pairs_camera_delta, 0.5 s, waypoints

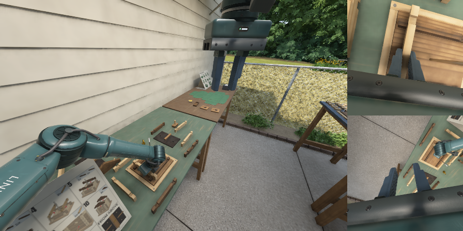R 121 -74 280, 0 87 50, -99 6 -10, 32. L -153 289 622, -42 61 67, 55 -42 72, 13. Base. Head -7 30. Camera 601, 0 -87 -49

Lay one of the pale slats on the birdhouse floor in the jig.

L: position x=+1 y=+3 z=+3 rotation rx=+0.0 ry=+0.0 rz=+0.1 grip=-13 | base forward=+0 left=+0 turn_left=+0.0
